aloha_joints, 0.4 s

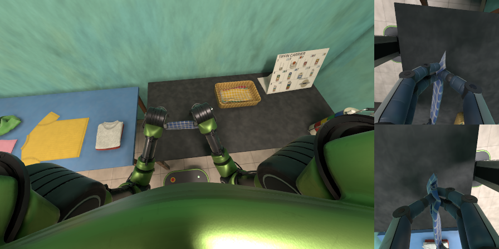R joints -24 -6 131 -15 -87 -160, 428 -102 187, 0 1 -100, -100 0 0, 0, tips 0 -9 143, 12 6 144, -12 3 146. L joints -25 -5 130 -15 -88 -160, 429 89 188, 0 1 -100, 100 0 0, 0, tips 0 11 143, 12 -2 144, -12 0 145. Torso joints 683. Base. Camera 94 -14 867, 43 -4 -90, -11 -99 0
[-0.431, -0.095, 2.271, -0.270, -1.528, -2.793, 0.00, 0.000, 0.011, 0.143, 0.012, -0.002, 0.144, -0.012, 0.000, 0.145, -0.419, -0.106, 2.280, -0.265, -1.519, -2.796, 0.00, 0.000, -0.009, 0.143, 0.012, 0.006, 0.144, -0.012, 0.003, 0.146, 0.683, 0.000, 0.000, 0.000]

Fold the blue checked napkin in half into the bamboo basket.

[-0.418, -0.101, 2.277, -0.261, -1.524, -2.800, 0.00, 0.000, 0.003, 0.140, 0.012, 0.002, 0.143, -0.012, 0.009, 0.141, -0.433, -0.099, 2.275, -0.276, -1.525, -2.788, 0.00, 0.000, -0.002, 0.140, 0.012, 0.004, 0.143, -0.012, -0.007, 0.142, 0.683, 0.002, -0.036, 0.000]
